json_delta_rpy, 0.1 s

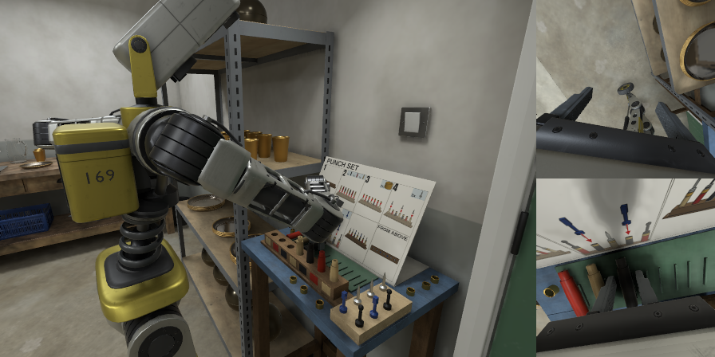R 507 -46 18, 7 -1 -100, -6 -100 0, 35. L 120 471 144, 0 0 -100, 78 -63 0, 110. Base. Camera -79 -628 482, 54 80 -28, 83 -56 -2

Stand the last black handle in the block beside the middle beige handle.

{"right": {"position": {"x": 0.1, "y": 0.4, "z": -0.3}, "grip": 0.00}}
